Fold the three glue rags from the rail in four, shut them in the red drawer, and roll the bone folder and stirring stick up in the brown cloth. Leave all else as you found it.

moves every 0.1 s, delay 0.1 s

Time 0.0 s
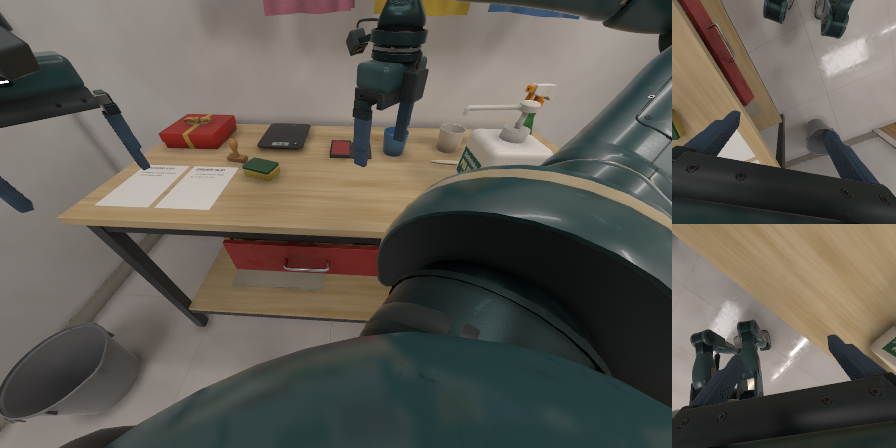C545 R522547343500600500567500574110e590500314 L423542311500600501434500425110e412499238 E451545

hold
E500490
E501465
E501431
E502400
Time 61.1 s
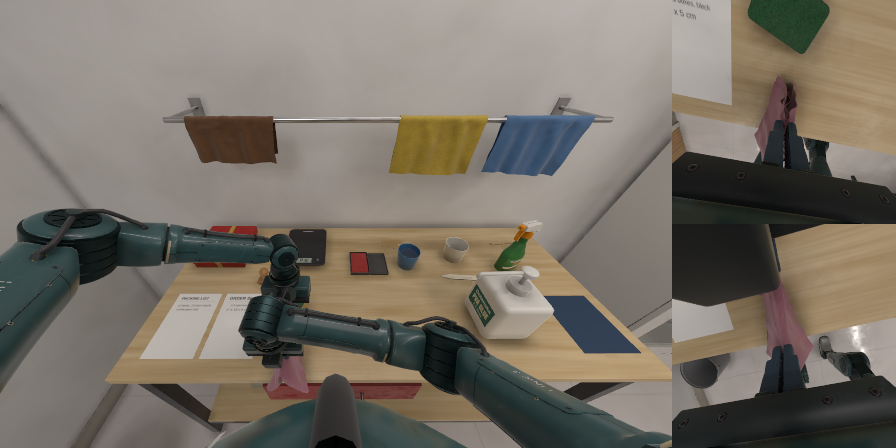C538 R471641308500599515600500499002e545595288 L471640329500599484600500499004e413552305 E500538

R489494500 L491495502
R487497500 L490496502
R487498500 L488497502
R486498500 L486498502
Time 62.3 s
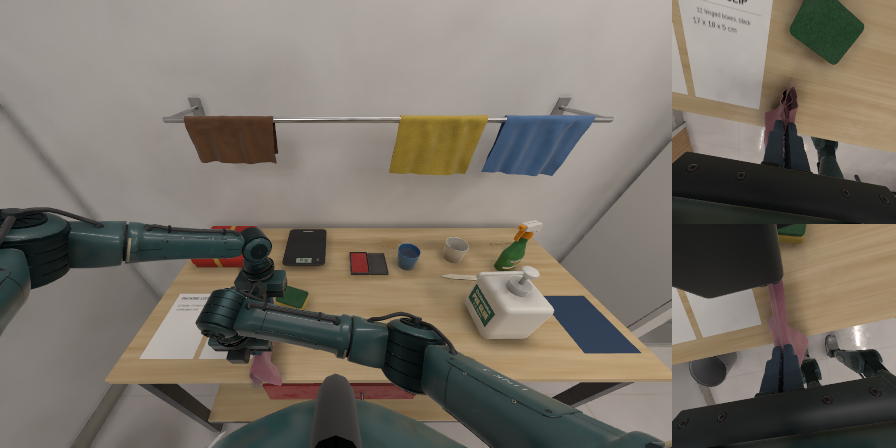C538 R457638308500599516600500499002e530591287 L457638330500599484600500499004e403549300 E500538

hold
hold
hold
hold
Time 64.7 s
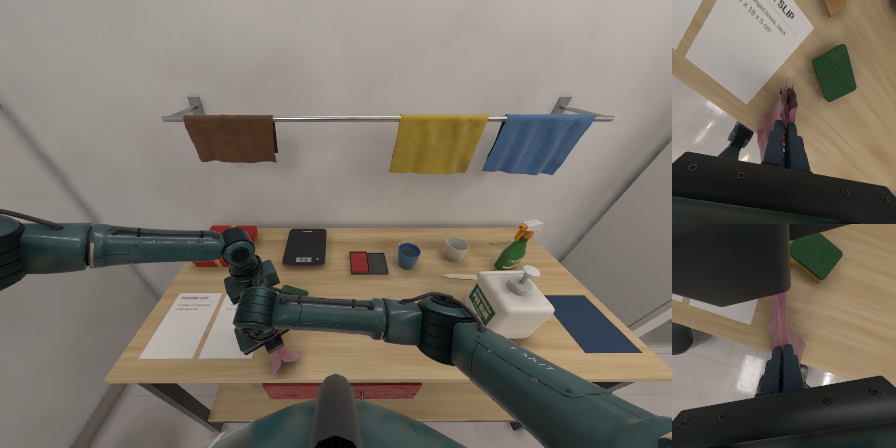C538 R467637316491596526583492556002e546587295 L455634334509600501582492556004e395546294 E500538

R510500511505483497500 L500499503505483497500
R510501512505483496500 L500500503505483497500
R509501512505483496500 L501500502505483497500
R509500513505483497500e513489507 L501500502505483497500
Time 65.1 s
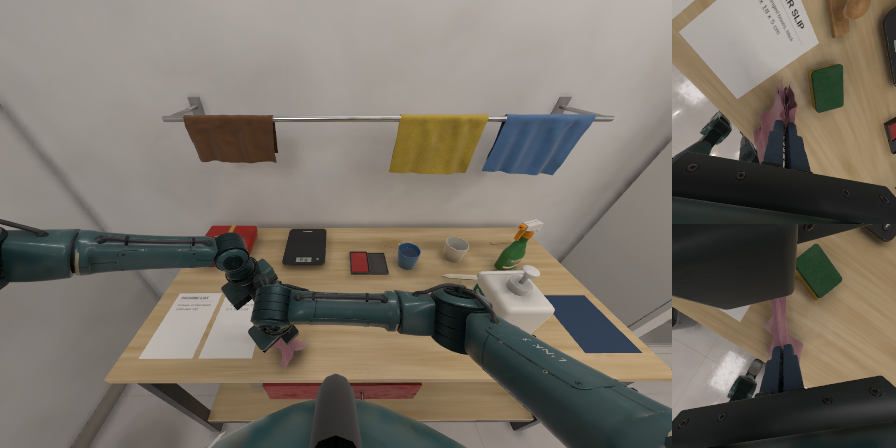C538 R471637321489595531566484574002e552585298 L455634335511599511566484574004e392547292 E500538

R509500513505483497500e512488507 L501500502505483496500
R509500513505484496500 L501501502505483495500
R508501513505484495500 L502502502505483495500
R507500514506484495500 L502502502506483495500
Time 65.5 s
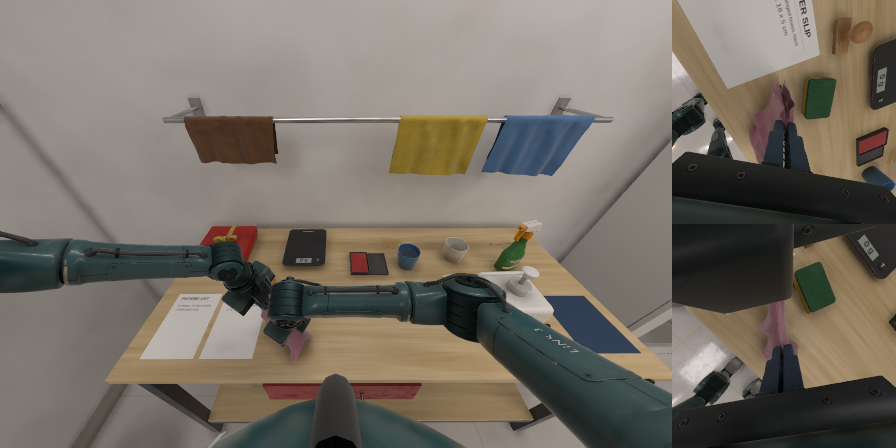C538 R475638326486593534545475586002e556581301 L455635336514597521545475586004e390549290 E500538

R506500513506484495500 L502502502506484495500
R506500513505484495500 L501502502505484495500
R505500513505484494500 L502503501505484494500
R505501513506484494500 L503505500506484493500
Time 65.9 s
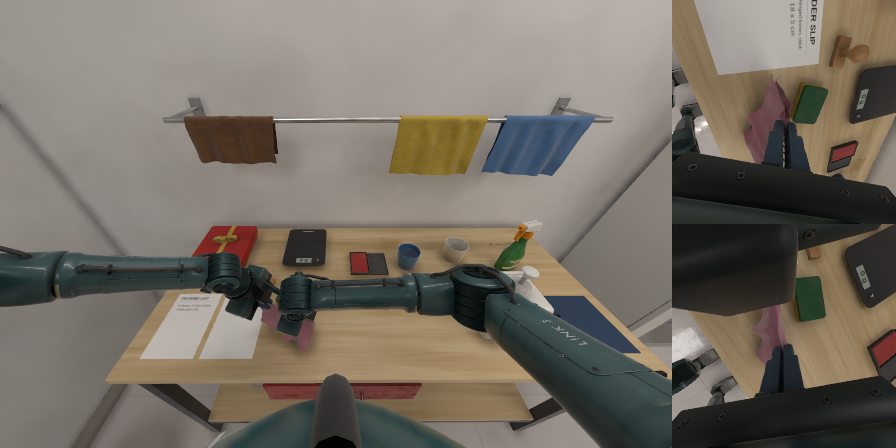C538 R477638332485591538522466591002e559577303 L456636337515594532522466591004e388552287 E500538

R504502510506484494500 L502506498506484493500
R503503508506485494500 L501507497506485494500e497511494
R501505502505491496500 L501509496505490496500
R500508497503497498500 L501511494
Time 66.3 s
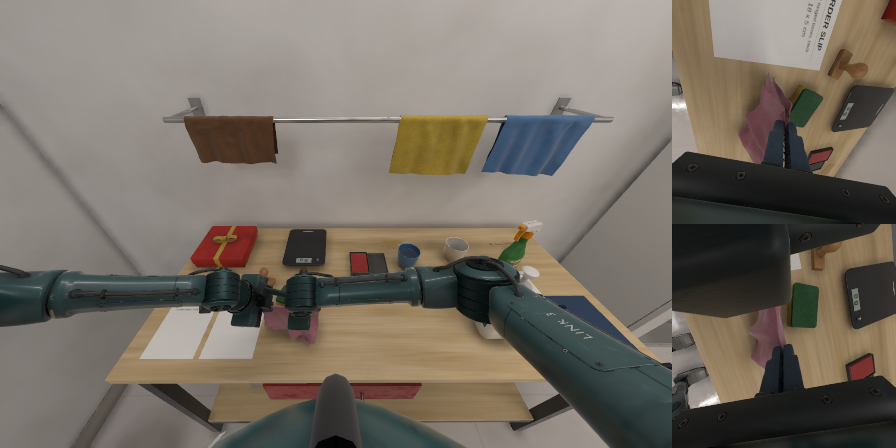C538 R478639335485589542501457590002e560575304 L457639336515589542500457590004e387557285 E500538

R499510491502500500500 L500512491502500500500
R500512489503500500500 L500512490503500500500
R500513488503500500500 L500512489503500500500
R500512489503500500500 L500511489503500500500
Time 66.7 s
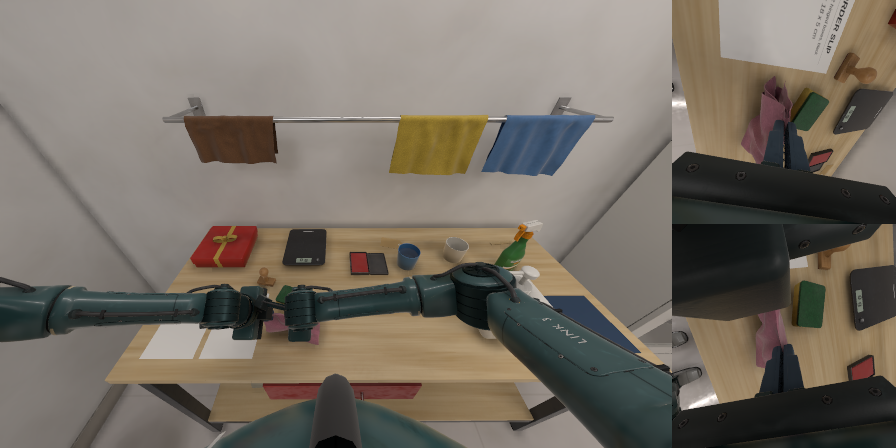C538 R478644331485588546501454589002e559578302 L457644332515588545500454589004e386561283 E500538

R500511488502500500500e498505497 L500510489503500500500
R500509488502500500500 L500509489503500500500
R499509488503500500500 L500509488502500500500
R500509488503500500500 L500509487502500500500
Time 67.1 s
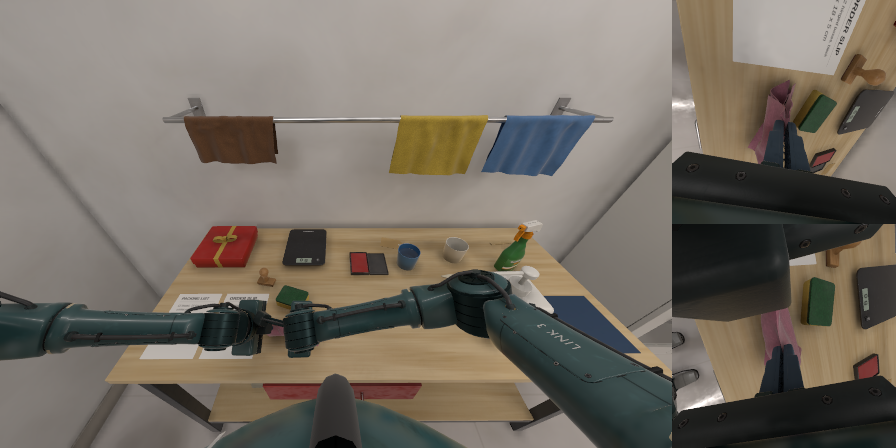C538 R478648326485586549501451587002e558581301 L457648327516586549500451587004e386565280 E500538

R500509488503500500500 L499509488503500500500
R500508488502500500500 L500509488503500500500
R499509487502500500500 L500509488503500500500
R500509488503500500500 L500509488503500500500
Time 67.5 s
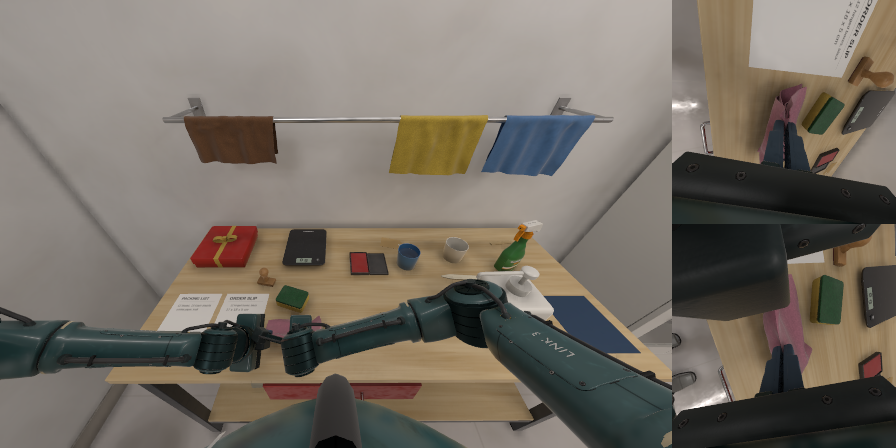C538 R478652321485584552500448585002e558584299 L457652322515584552500447585004e385569277 E500538

R500510489503500500500 L500509489503500500500
R500510489503500500500 L500510489503500500500
R500510489503500500500 L500510489503500500500
R500509488503500500500 L500510488503500500500
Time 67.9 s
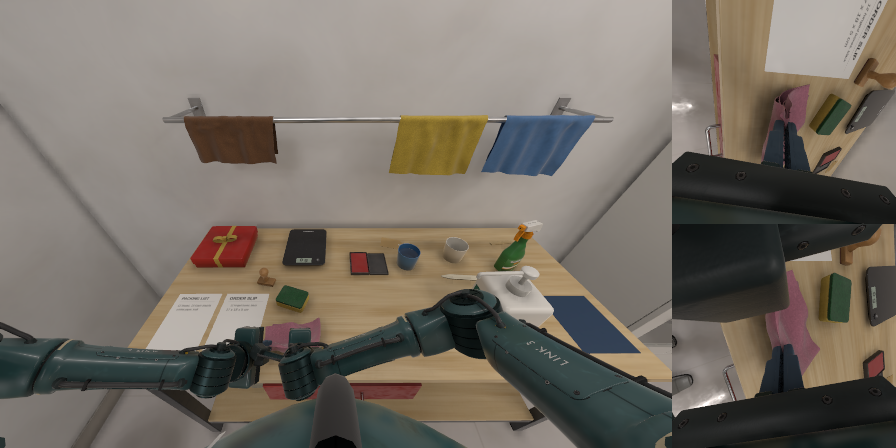C538 R478656316485582556500444583002e556588296 L457656317515582556500444583004e385573274 E500538

R500509489503500500500 L500509488503500500500
R500509488503500500500 L500509488503500500500
R500509488503500500500 L500508488
R500508488502500500500e496505496 L500508488502500500500
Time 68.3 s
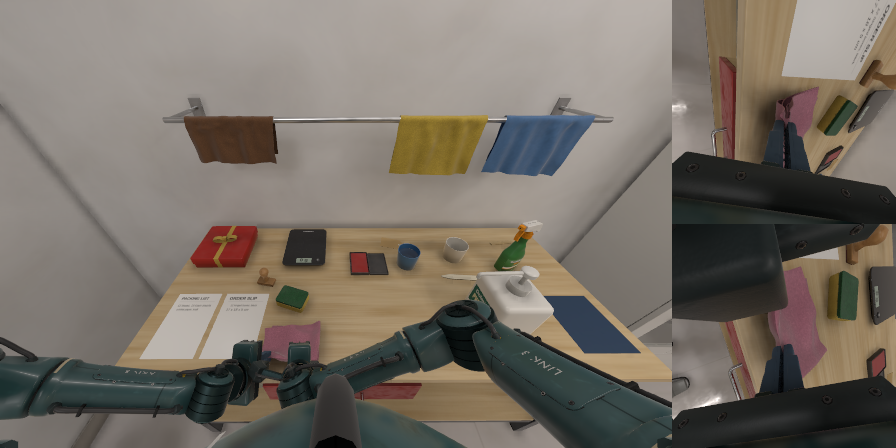C538 R478660312485579559500440580002e555591293 L457660312515579559500441580004e385576271 E500538

R500508488502500500500 L500508488502500500500e501506497
R500507488 L500508487502500500500
R500508486502500500500 L500508487502500500500
R500507486 L501508486502500500500
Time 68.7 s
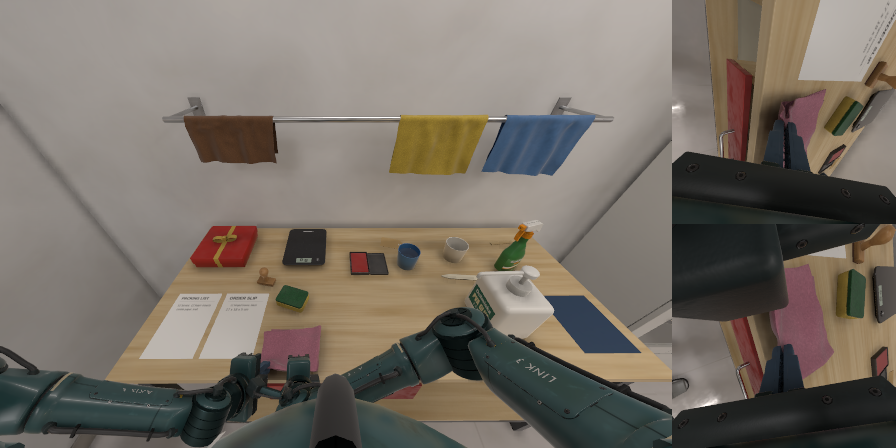C538 R478663306485578561500438579002e554594291 L457663307515578561500438579004e386579269 E500538

R500507486502500500500 L500507486502500500500
R500507487 L500506487
R500505490501500500500 L499505489501500500500
R500504493501500500500 L500504492
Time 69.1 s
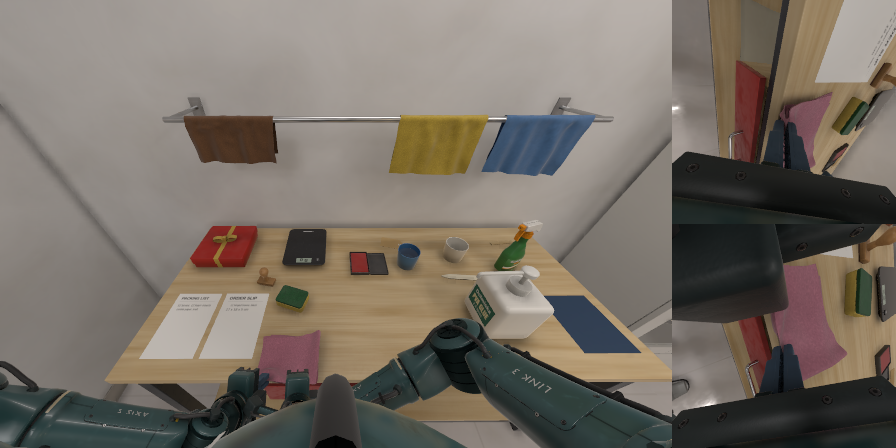C538 R478665301485576563500437577002e552597289 L457665302515576563500437577004e386582267 E500538

R500502496 L500502496501500500500
L500501499
hold
R500500500
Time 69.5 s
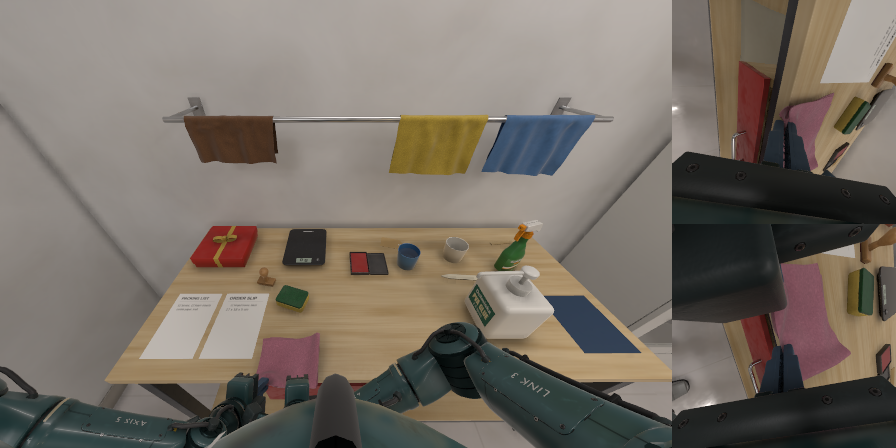C538 R478666300485576563500436577002e552597288 L457666301515576563500436577004e386583266 E500538

R500500500500500500528 L500500500500500500526
hold
hold
hold
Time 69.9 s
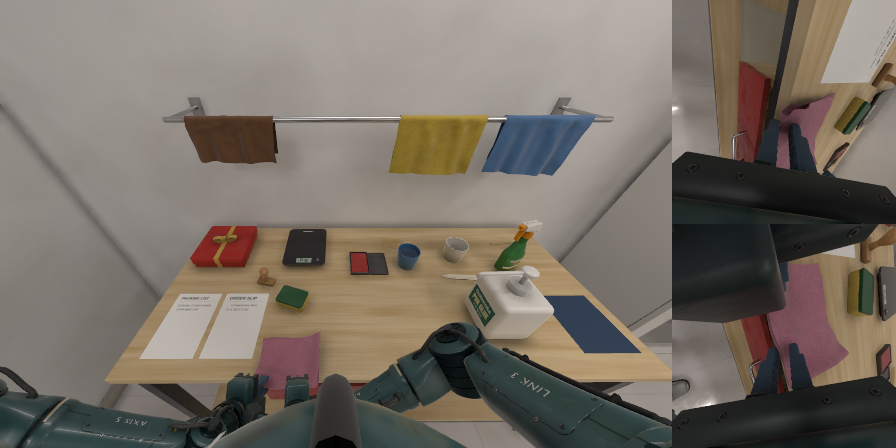C538 R478666300485576563500436577024e552597288 L457666301515576563500436577023e386583266 E500538

hold
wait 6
R500500497 L500500497
R500499493 L500499493
R500499490 L500498490
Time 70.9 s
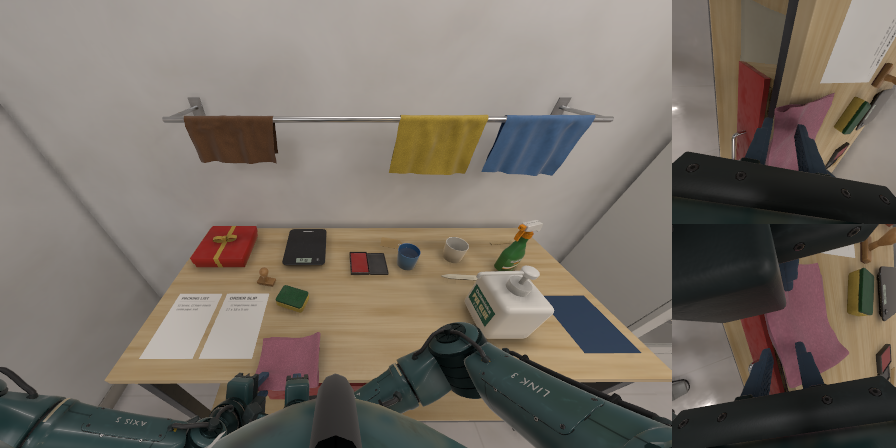C538 R478666299485576563500436577030e552598287 L457666300515576563500436577030e386583266 E500538

R500497489 L500497489
R501495492 L500495492
R501491496e500496503 L498492497
R504485500e503493507 L496485500
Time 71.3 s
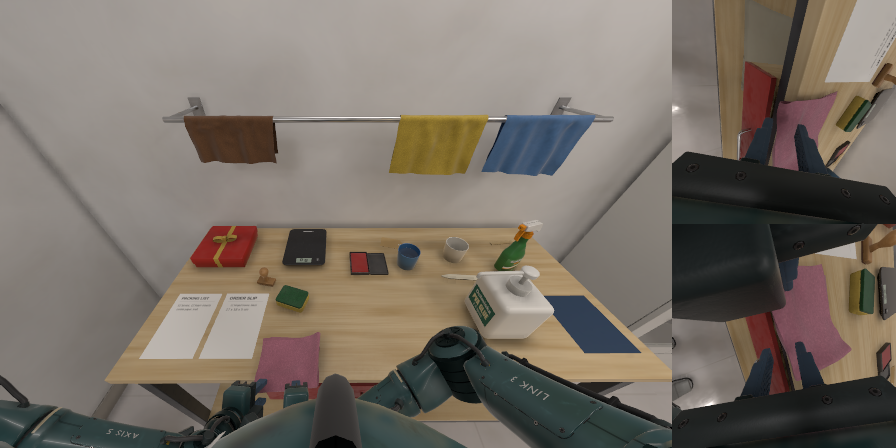C538 R478664296485576563500436577030e552598287 L457664296515576563500436577030e385582264 E500538

R506479500e506492509 L494478500
R509476501500501499500e508492509 L493476500500499501500
R511476502500502498500e507492508 L493477502499498502500
R514478505499503497500 L493478505499498503500
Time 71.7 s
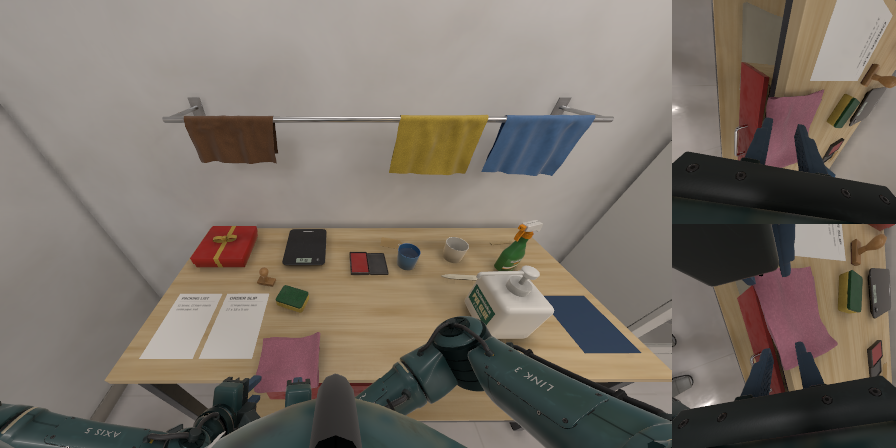C538 R481656296486576563500436577030e555594291 L454656296514576563500436577030e380576263 E500538

R518480507499503496500 L494479507499497503500
R522480511499503496500 L494479510499497504500
R525480513499504496500 L495479512499497504500e499489509
R528479516500504496500 L495479515499497504500
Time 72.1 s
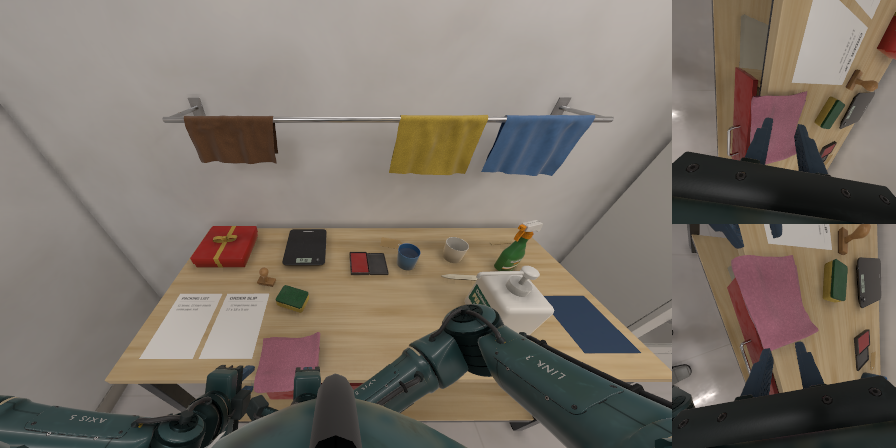C538 R489647299492578562500437578030e561590295 L452647299508578562500437578030e379572264 E500538

R529481517500503495500 L495481516499497504500
R526484515499503496500 L496484515499497504500
R520488511 L497488511
R511494506500501499500e508492504 L499493506500499501500
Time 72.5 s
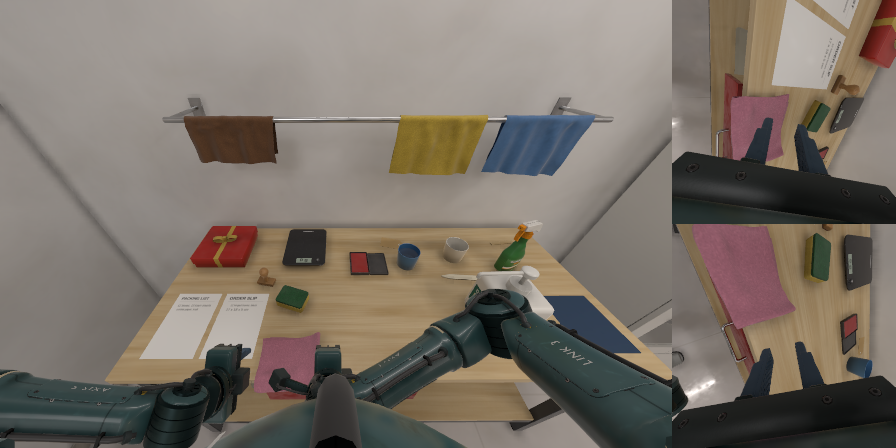C538 R500639305499579562501438579030e570585297 L450639305501579561500439579030e379569267 E500538

hold
hold
hold
hold
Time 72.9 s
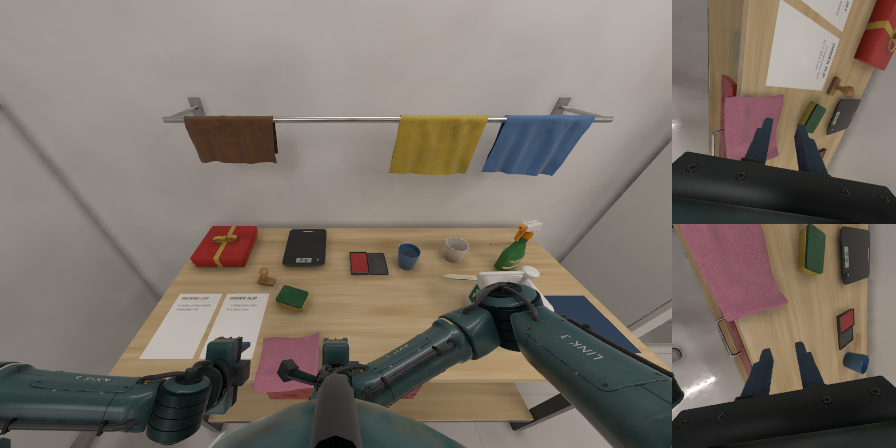C538 R502638306500579562501438579030e571584298 L450638306501579561500439579030e379568268 E500538

R500500500 B500498500
B500494500
B500489500
B500485500
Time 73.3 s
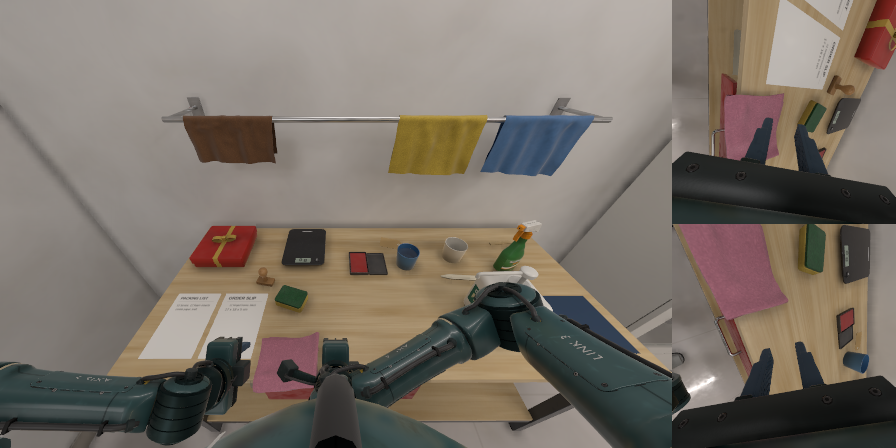C538 R502638306500579562501438579030e571584298 L450638306501579561500439579030e379568268 E500538

L500500500 B500481500
B500478500
B500475500
B500471500
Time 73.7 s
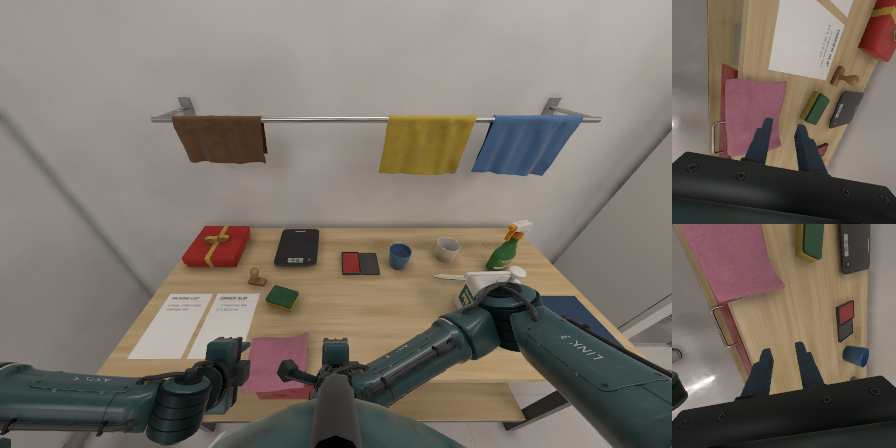C538 R502638306500579562501438579030e571584298 L450638306501579561500439579030e379568267 E500538

B500468500
B499465500
B499464500
B500462500
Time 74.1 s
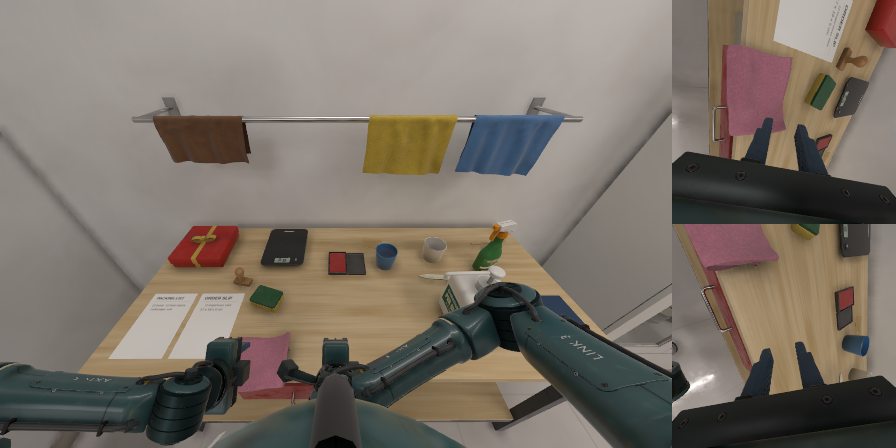C538 R502638306500579562501438579030e571584298 L449638306501579561500439579030e379568267 E500538

B500461500
B500460500
B500460500
B500461500
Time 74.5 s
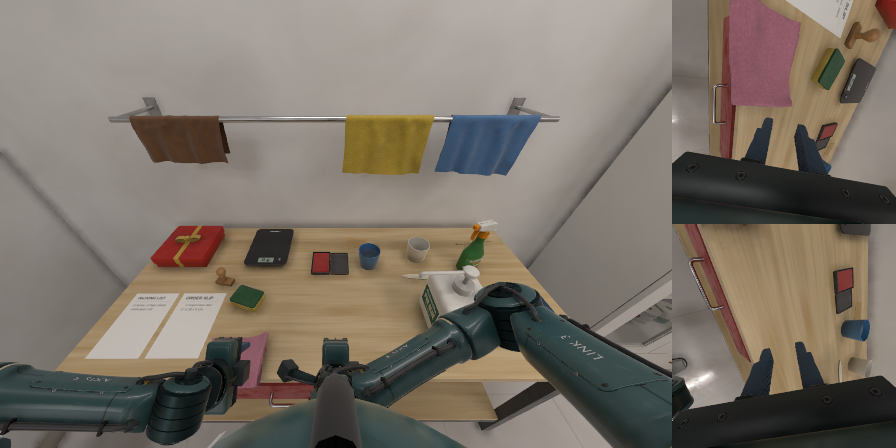C538 R502638306500579562501438579030e571584298 L449638306501579561500439579030e379568268 E500538

B500462500
B500463500
B500464500
B500466500
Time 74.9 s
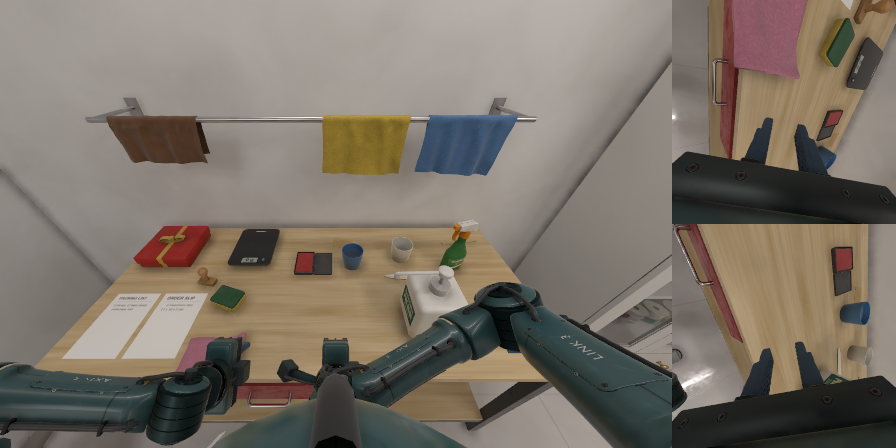C538 R502638306500579562501438579030e571584298 L449638306501579561500439579030e379568267 E500538

B500469500
B500472500
B500475501
R500500500 B500478501
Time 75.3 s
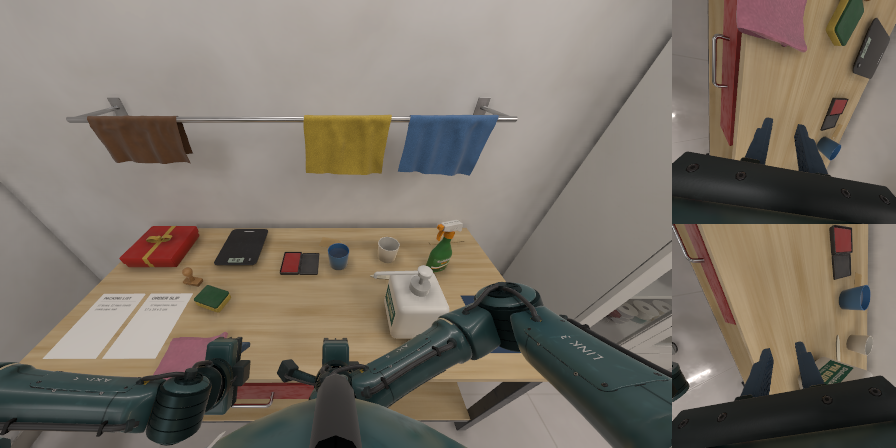C538 R502638306500579562501438579030e571584298 L449638306501579561500439579030e379568267 E500538

B500482500
B500486499
B500491500
B500495500
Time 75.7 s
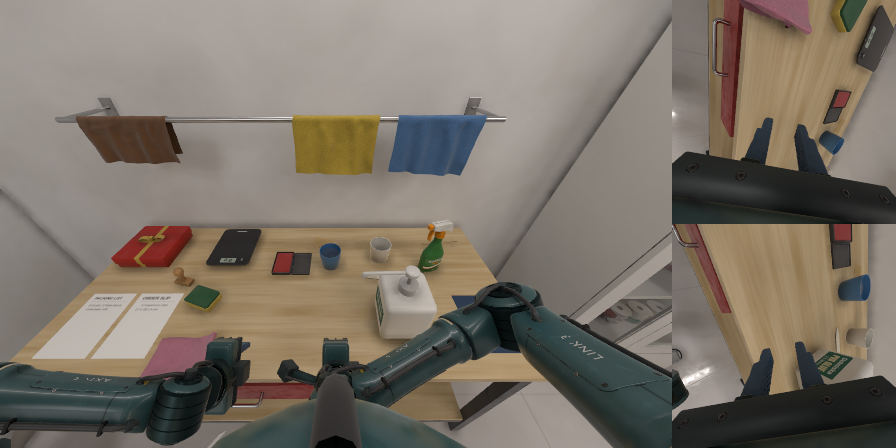C538 R502638306500579562501438579030e571584298 L449638306501579561500439579030e379568267 E500538

hold
hold
hold
R503489504501500500509 L503490505501500500509
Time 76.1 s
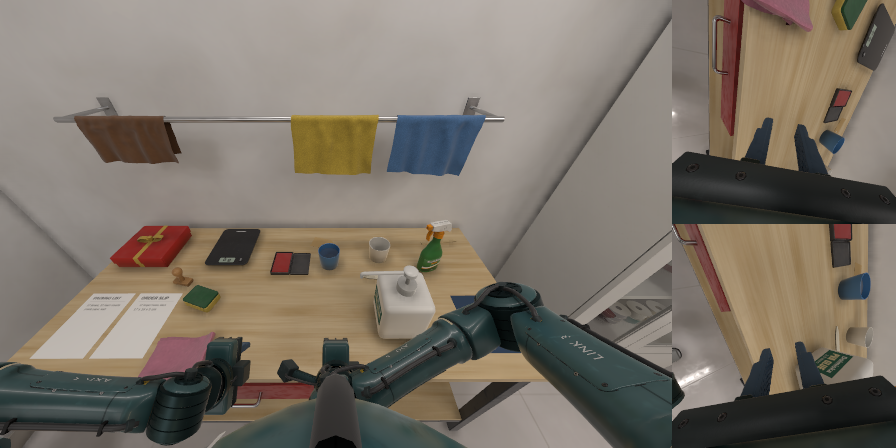C538 R502638306500579562501438579030e571584298 L449638306501579561500439579030e379568267 E500538

R506477508 L506477511
R509464514502500500500 L510463518502500500500
R511456518503500500500 L512455523503500500500
R511451521504500500500e513471511 L513451526504500500500
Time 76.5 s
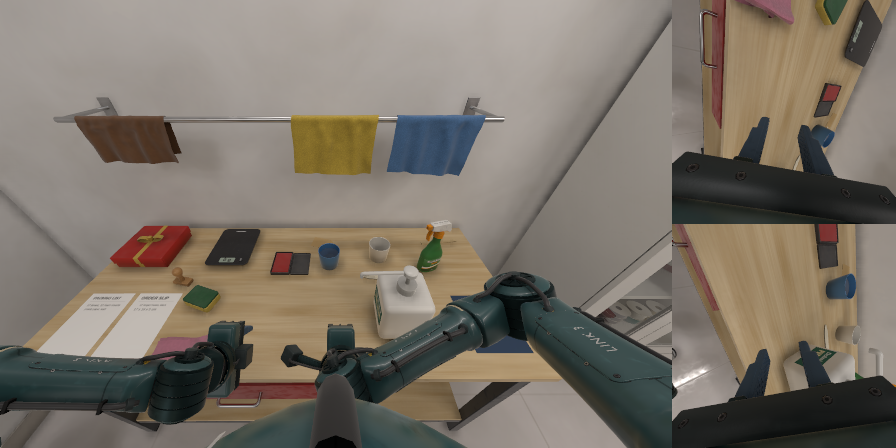C538 R505625311500577564501436577039e575577301 L453625313501577564500436577039e380565271 E500538

R511451522504500500500 L513451527504500500500
R511453523504500500500 L512453527503500500500e509482521
R511454524503500499500 L512454527503500500500e511480522
R511455525503500499500 L512455528504500500500e512480521
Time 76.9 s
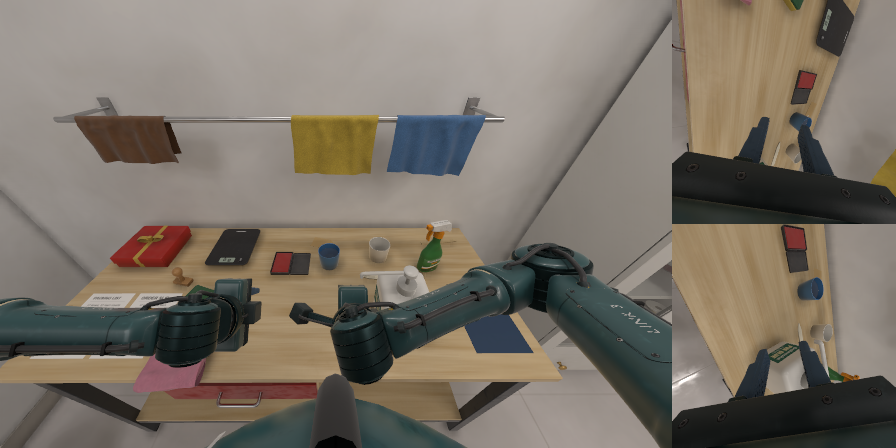C538 R510604320500574568500432574039e581565304 L458604324501574567501433574039e383557280 E500538

R510457526504500500500 L511456529504500500500
R510458526504500500500 L511458529504500500500
R510459527504501500500 L510459529504499500500
R509460528503501500500 L510460529503500500500
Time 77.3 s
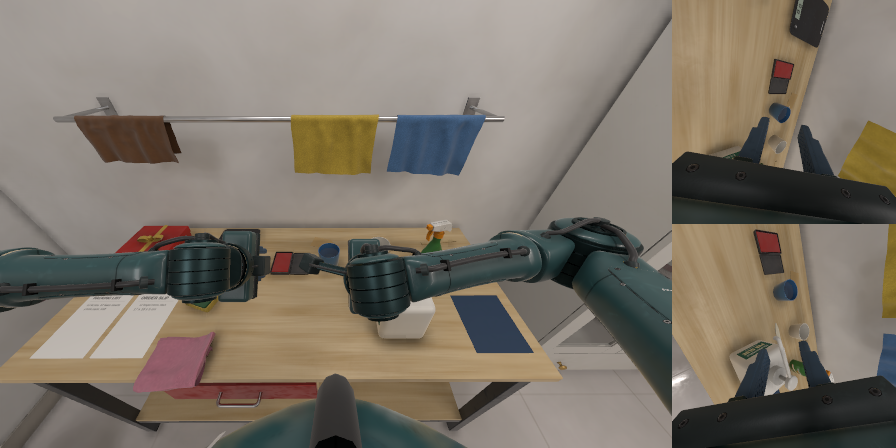C538 R514586331500570571501429570039e587554305 L463587336500570571500429570039e388550287 E500538

R509462528503500500500 L509461529503500500500
R509463529504500500500 L509463530504500500500
R508464530504500500500 L509463531504500500500
R508463532504500500500e507478498 L508463531504500500500e514482512
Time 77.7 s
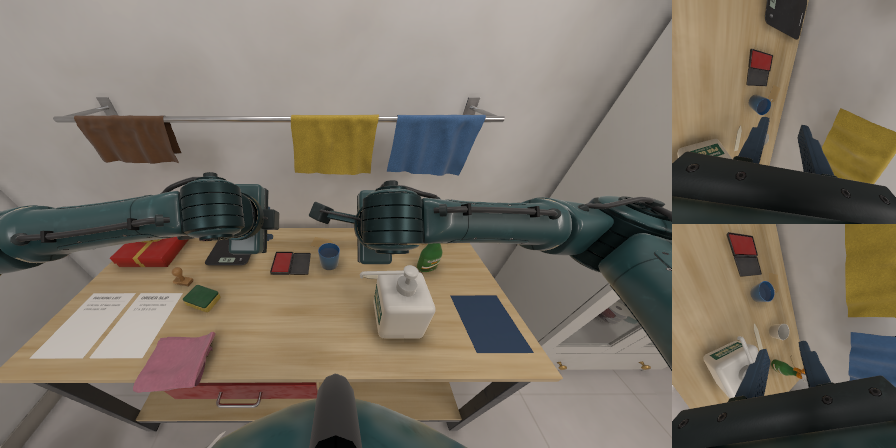C538 R518571343500567574501426567039e591546304 L467571348500567574500426567039e393544293 E500538

R508462534504500500500 L508462532504500500500e514481511
R508461536505500499500 L508461532505500500500e516482511
R508462537504500500500 L508462533505500500500e515484510
R508463538504500500500 L508463534504500500500
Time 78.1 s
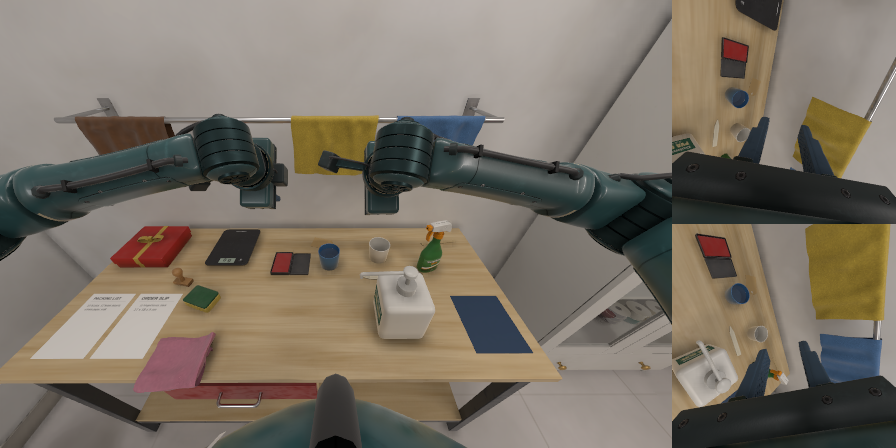C538 R521555358501563578500422563039e593538303 L470555362500562578501422562039e400536298 E500538

R508463539504500500500 L508463534504500500500
R507467540505500500500 L507467534504500500500
R506470540505500500500 L506470534504500500500
R505475539504500500500 L506475534504500500500
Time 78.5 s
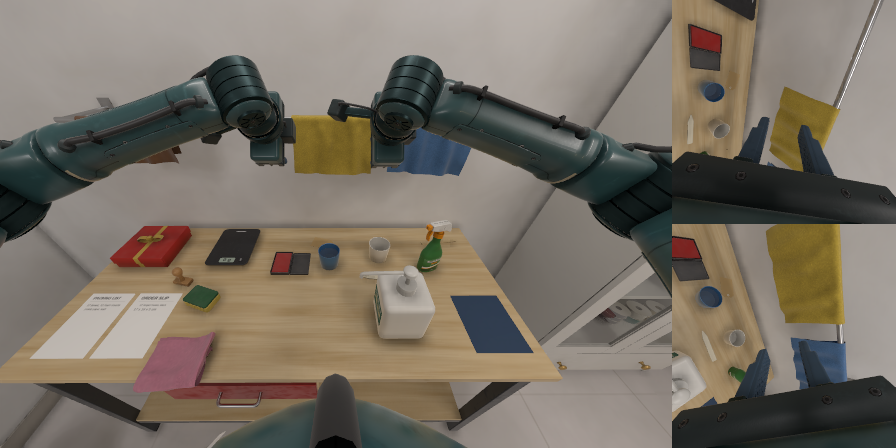C538 R524541374500558581500419558039e590533304 L473541376500559581500419559039e408531302 E500538

R505480538504500500500 L505479533505500500500
R504486536504500500500 L504486533505500500500
R503492534504500500500 L503492532504500500500
R502497533 L503498531
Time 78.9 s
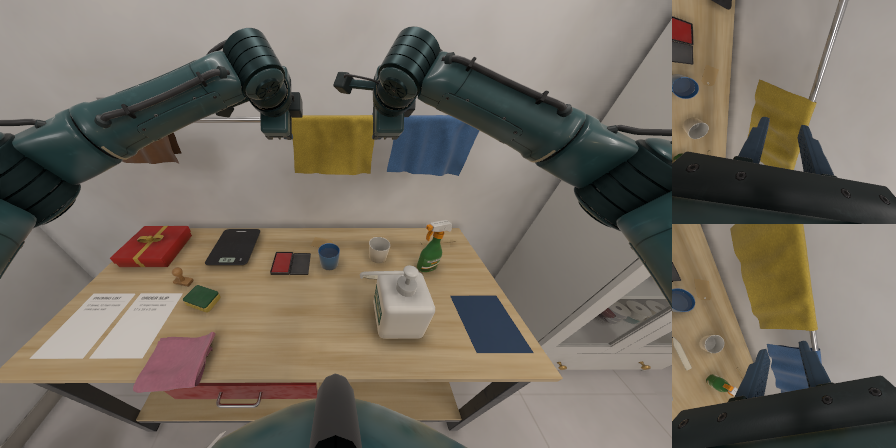C538 R526534389500554584501416554039e585531306 L475534390500554584500416554039e415529305 E500538

R502501532 L502500530
R502502530 L502501529
R501502529 L502501529
R501502528 L502502529
